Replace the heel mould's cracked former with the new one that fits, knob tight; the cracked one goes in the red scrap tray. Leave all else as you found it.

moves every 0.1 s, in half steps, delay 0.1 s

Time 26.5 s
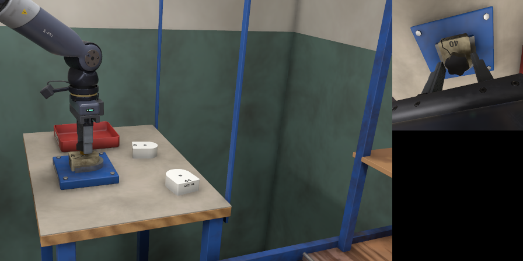C519 R437609514501600500463500593049e392498465

R499498498502610499500
R499498498500610500500
R500500500500610500500
R500500500502610499500
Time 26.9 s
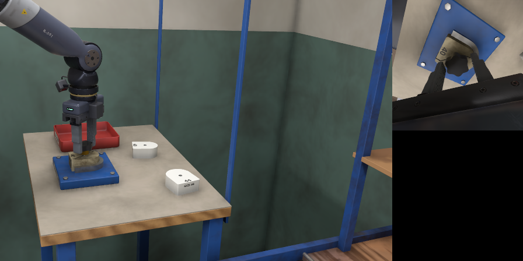C519 R437609514501600500544500590049e392498465

R499498498502610499500
R499498498500606500500
R501500497500576500500
R501500497500544500460
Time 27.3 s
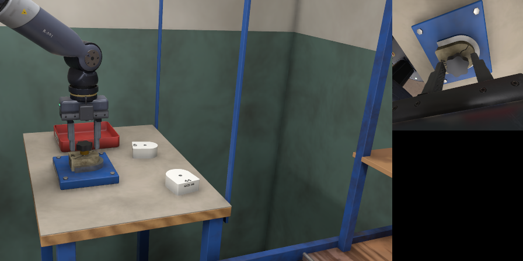C519 R437609514500600500596500530049e392498465

R499498498500518500460
R500498500500494500460
R499500498500450500460
R502500499500412500500
